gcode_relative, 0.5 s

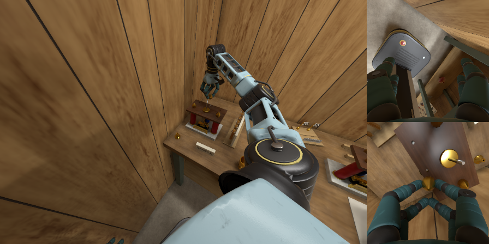R 476 -581 982, 0 0 -100, 24 97 0, 18, tips 18 -16 130, 19 18 131, -19 7 128, -19 -5 127. L 240 171 709, 11 -37 -92, 67 -65 34, 112, tips 19 66 131, 19 -66 131, -19 -66 131, -19 66 131. Base. Head -42 45. Camera 112 -56 1375, 53 -47 -71, -67 -74 0

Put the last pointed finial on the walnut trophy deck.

T1 G91 G1 X-8.3 Y-0.2 Z-25.9 A0.0 B0.0 C0.0 S2.9
